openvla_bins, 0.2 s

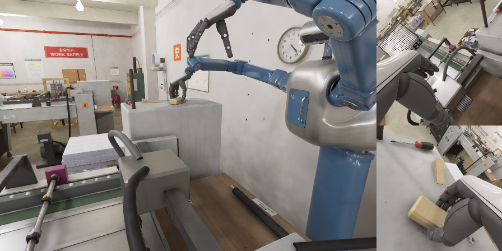R -75 -199 1502, 1 96 27, -90 -11 43, 56, tips 22 28 176, 29 105 178, 6 105 177, -18 104 173, -39 105 155. L 94 -300 852, 1 96 26, 100 -2 4, 136, tips 21 16 175, 30 -148 177, 6 -149 178, -18 -150 173, -40 -147 146. Camera 1725, -1 -96 -27

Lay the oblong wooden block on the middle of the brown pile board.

128 127 128 128 128 128 75 128 131 127 128 125 127 128 127 128 128 128 128 128 128 128 128 128 128 128 128 128 255 128 128 128 128 128 128 128 128 128 128 128 128 128 128 128
